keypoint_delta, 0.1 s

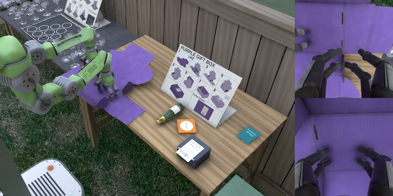R -235 1237 1340, 0 100 1, -73 -1 68, 70, tips 18 -43 145, 18 43 145, -18 43 145, -18 -44 145. L -334 1181 1491, 0 100 0, -73 0 68, 39, tips 19 43 145, 18 -12 147, -18 -7 141, -18 7 142. Base. Camera 2033, 0 69 72, 100 0 0

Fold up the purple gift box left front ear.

R499517499489499506511501486i500494502m500500500r500510501 L488509481502500496495500502t500500500i500500500m500509496r500490496 B500500500
